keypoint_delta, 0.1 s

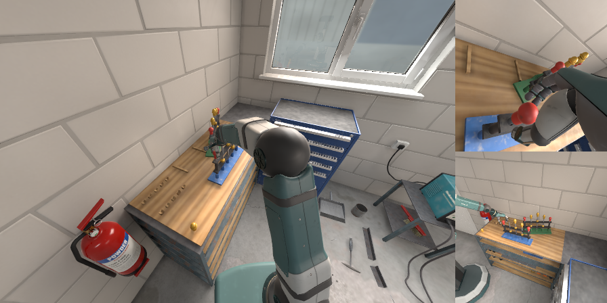R -65 551 624, 1 100 3, -37 -3 93, 49, tips 15 15 124, 24 79 125, 6 78 125. Base. Head -3 41. Camera 782, 0 65 76, 100 0 0

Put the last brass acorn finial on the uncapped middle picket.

R493488496499500504501500496t500500500i499500500m500500500 B500500500
